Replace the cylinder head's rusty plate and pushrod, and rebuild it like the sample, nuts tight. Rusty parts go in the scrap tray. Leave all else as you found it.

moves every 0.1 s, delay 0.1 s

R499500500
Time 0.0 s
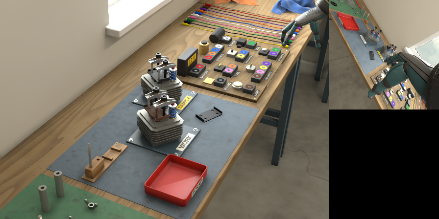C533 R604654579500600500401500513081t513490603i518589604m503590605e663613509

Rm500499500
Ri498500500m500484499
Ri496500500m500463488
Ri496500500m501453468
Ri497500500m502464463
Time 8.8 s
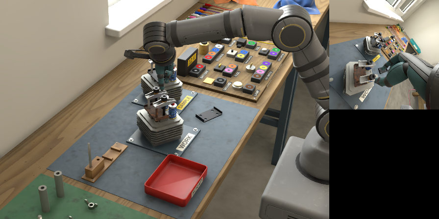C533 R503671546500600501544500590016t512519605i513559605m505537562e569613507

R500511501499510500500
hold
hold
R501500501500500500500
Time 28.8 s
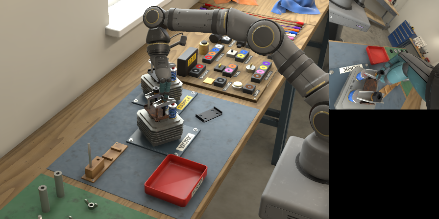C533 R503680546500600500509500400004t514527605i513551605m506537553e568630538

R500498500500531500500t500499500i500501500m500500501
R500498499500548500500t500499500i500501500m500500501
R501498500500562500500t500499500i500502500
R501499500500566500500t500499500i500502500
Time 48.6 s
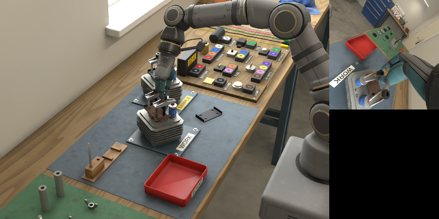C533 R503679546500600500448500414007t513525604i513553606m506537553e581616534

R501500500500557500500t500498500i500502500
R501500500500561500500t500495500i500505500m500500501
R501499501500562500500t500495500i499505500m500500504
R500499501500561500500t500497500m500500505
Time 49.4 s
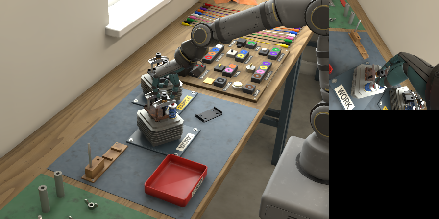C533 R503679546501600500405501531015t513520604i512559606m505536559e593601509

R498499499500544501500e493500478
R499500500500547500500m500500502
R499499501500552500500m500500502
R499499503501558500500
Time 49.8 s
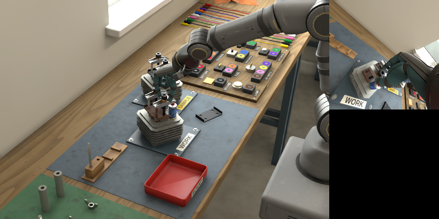C533 R503679545501600499435501576015t513520604i512559606m505536562e590602503

R499499503502562500500
R499499501501563500500
R500500500501563499500
R501500500500559500500
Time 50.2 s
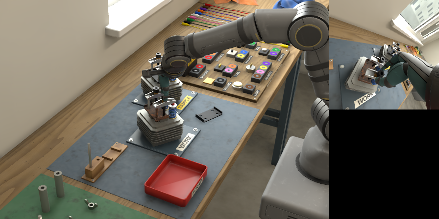C533 R503679546500600500504500600015t513520604i512559606m505536562e576607499

R500501500500550499500
R500501500500537500500
R500500501500521499500
hold
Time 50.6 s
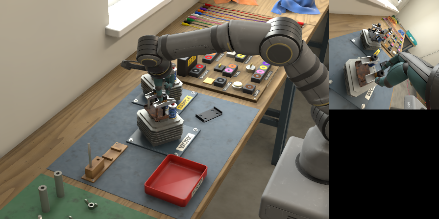C533 R503679545500600500552500586015t513520604i512559606m505536562e565615499

R501499501500502500500
hold
hold
hold
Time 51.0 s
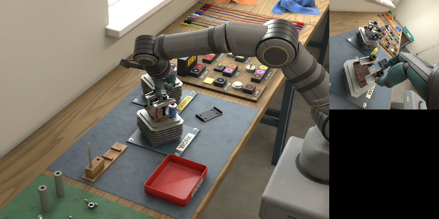C533 R503679545500600500553500585015t513520604i512559606m505536562e565616499

R500500501500499500500t500504500i500493499
R500500501500498500500
Ri501494500
R500500500500497500500t500504500i501495500
R500500500500490500500i500501500
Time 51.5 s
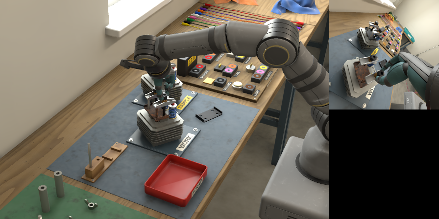C533 R503679546500600500551500586008t513524604i513553606m505536562e565615499

R500500500500479500500t500503500
R500499500499463500500t500499500i500498499
R501499501499451500500t500505499i501491498m500500499
R501499501500443500500t500511497i502485496m500500497
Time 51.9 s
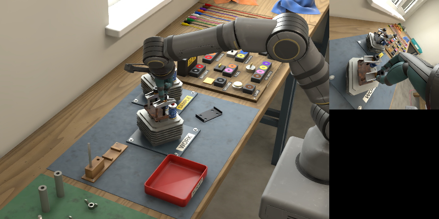C533 R503679546500600500517500599007t513525604i513553605m505536562e573609499

R500499501500440500500t501515495i503482494
R500499500500439500500t501515495m500500497
R500499500499440500500t501515495i503483494m500500497
R501500500499445501500t501512496i503486495
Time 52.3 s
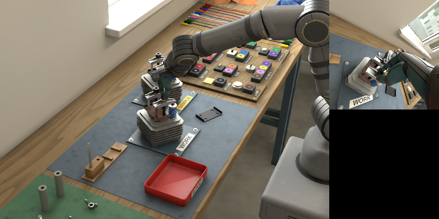C533 R503679546501600500447501585004t513527604i513552605m505537559e588602502

R501500500499450501500t501513496i503483494m500500497
R500500500500454501500t501514495e512497516
R500500500500455500500i502482493m500500497
R500500501500455500500e503502525
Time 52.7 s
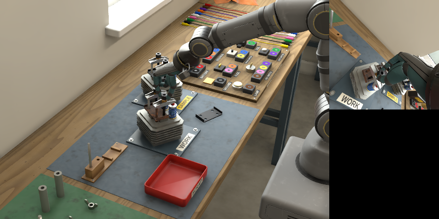C533 R503679545501600501409500542004t513527604i513552606m506537556e593601507

R500499501499452500500
R500499501498446500500m500501498
R500499500498442500500
R500499500498439501500
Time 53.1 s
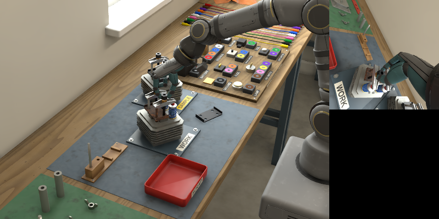C533 R503679545501600501402501481005t513527604i513552605m506537553e591604517

R500499501498444501500
R500499501498453500500
R500496501499468500500
R500491500500483500500
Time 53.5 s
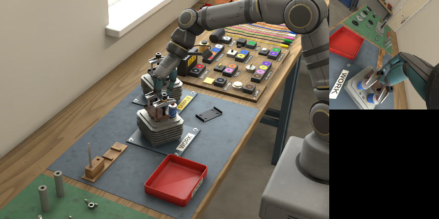C533 R503679545500600500429500430005t513527604i513551605m506538553e585611529

R501486500t502509497i502488496
R503483499t501506499i501492498
R512488497500503500500
R525497494499506500500
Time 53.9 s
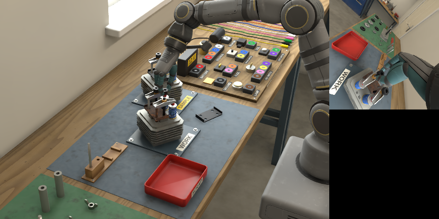C533 R504674545500600501432500426006t513525604i513551606m506538553e586610528

R538512491499509500500t502507498i501493498
R547525489499510500500t502509498i501492498
R548538488500510499500t502510497i502490497
R546545488500510499500t501512497i502488496
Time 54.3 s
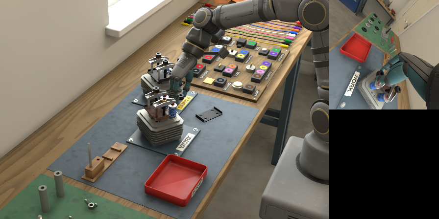C533 R518681541499600500425499434006t513526604i513551606m506538553e595603519

R540552490500508499500t501513496i502487495
R534556492500507500500t501514495i502485494
R526559494500505500500t502516495i503484494
R518559496500504499500
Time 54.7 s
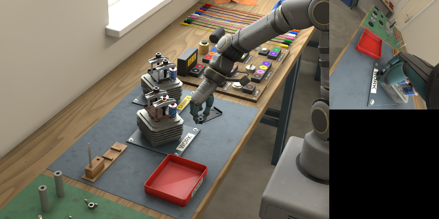C533 R531700538499600500419499442005t513526604i513550605m506538553e597603519

R510551497
R504539499
R501524500
hold
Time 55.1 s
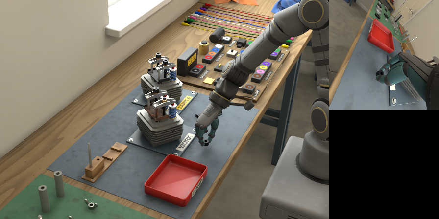C533 R533715537500600500418500443005t513526604i514550606m506538553e594607528

Rt502511497i501489496
Rt502507498i500493498
R500500500t502508498i500492497
Rt502510497i501491497
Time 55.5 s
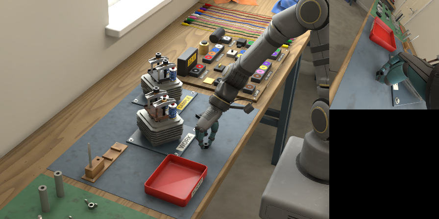C533 R534716537500600500418500443006t514525605i514550605m506538553e594607529

Rt501505499i501495499
Rt499500500i501500500
R500498501t499499500i500501500
R500497500t500499500i500502500
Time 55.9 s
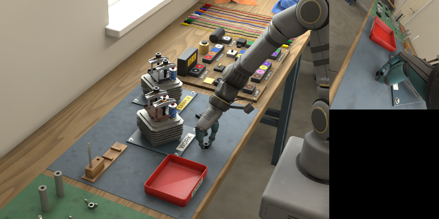C533 R534716537500600500418500443008t513524605i514551606m506538553e594607529

R500492500t500498500i500502500
R500486500t500497500i500503500
R498473501500501500500t500496500i499506500m500499504
R496458503500503500500t500498500m500500505
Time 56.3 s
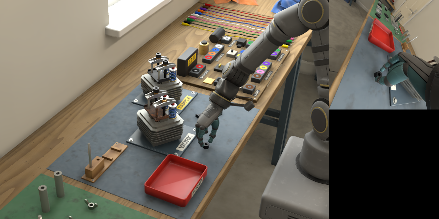C533 R533711537500600500418500443013t513521605i514555606m506537553e595605525

R490446505500506500500m500500505
R485440507500509500500m500500505
R478441511500514500500m500500504
R472442514500519500500m500499503
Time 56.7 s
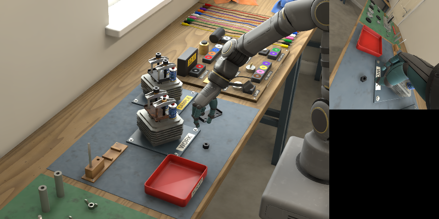C533 R529692539500600501412501452015t513520605i513559606m506537560e599601512

R466446517499525500500m500500502
R460450519499531501500
R456455522500538501500
R453459523500544500500
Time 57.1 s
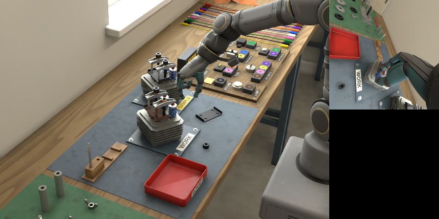C533 R516674546501600500401501484015t513520605i513559606m506537562e600600509

R454466523500548500500
R456472522500551501500
R460480520500553501500
R464485518501555501500
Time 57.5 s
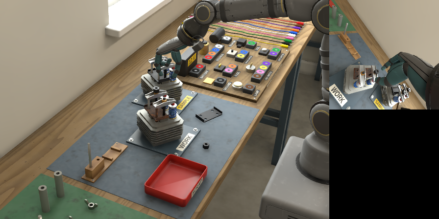C533 R501663553501600499409501542015t513520605i513559606m506537562e595601511

R469491516501556501500
R475496514502556500500
R482501511502556500500
R489506507501556500500
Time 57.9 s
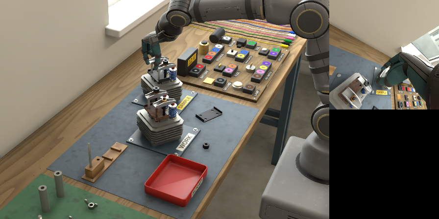C533 R492660558500600499454501589015t513520605i513559606m506537562e581606513

R496510504501556500500
R503515501501556500500
R509520497501554499500
R516527493500552499500
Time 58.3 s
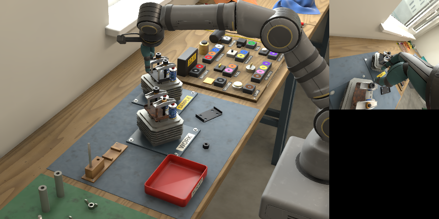C533 R492665559500600500520500598015t513520605i513559606m506537562e566616513

R518531493500542500500
R515532495500528500500
R509528498500514500500
R504523499
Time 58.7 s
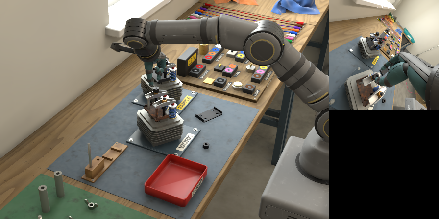C533 R497675557500600500556500583015t513520605i513559606m506537562e560622513

R501517500
R500509500
R500504500
hold
